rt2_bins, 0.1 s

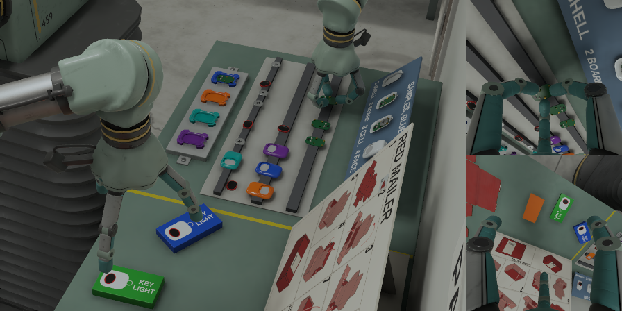R 464 -410 220, 0 0 -100, 0 100 0, 142, tips 0 -82 147, 71 41 147, -71 41 147. L 587 212 15, 0 0 -100, 100 7 0, 21, tips 0 18 131, 17 -8 132, -17 -9 132. Camera 821 -1009 946, -26 70 -66, 93 36 2

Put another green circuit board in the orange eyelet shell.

0 128 128 128 128 128 128 0 128 128 128 128 128 128 128 128 128 128 128 128 128 128 128 243 128 128 128 128 128 128 128 128 128
